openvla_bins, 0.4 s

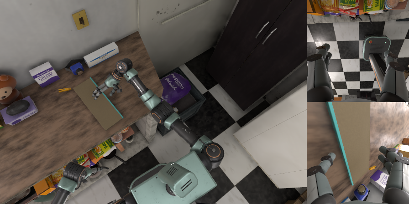R -288 -40 1232, -58 64 50, -56 12 -82, 106, tips 0 -64 144, 12 59 147, -12 59 147. L -343 390 1118, -5 40 91, 86 -45 25, 126, tips 0 75 145, 12 -74 147, -12 -74 147. Camera 2113, 5 -40 -91

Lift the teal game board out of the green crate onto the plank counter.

147 107 114 128 128 128 255 128 126 128 128 133 128 128 132 128 128 128 128 128 128 128 255 128 128 128 128 128 128 128 128 128
